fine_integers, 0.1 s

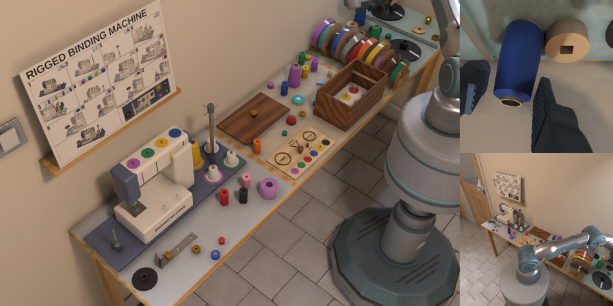R 808 -332 88, 64 3 -77, 6 99 9, 50. Base. Camera -609 1232 1341, 57 -36 -74, -53 -85 0
80829,-33190,8772,1121,24446,805,5011,0,0,0

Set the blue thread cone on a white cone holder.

81478,-33279,7984,1133,24404,781,5011,6,-8,-2
